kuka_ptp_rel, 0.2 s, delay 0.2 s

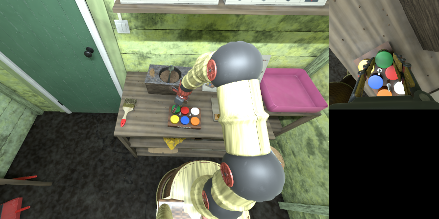R joints -10 14 39 97 16 25 117, 549 126 880, 8 13 -99, 86 -51 0, 59. Torso joints 244. Base. Head 2 60. Camera 45 194 1718, 50 1 -86, 3 -100 0

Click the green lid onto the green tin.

PTP_REL {A1 -0.20, A2 0.55, A3 -0.10, A4 -0.50, A5 -0.05, A6 0.02, A7 0.25}
GRIP(44.9)
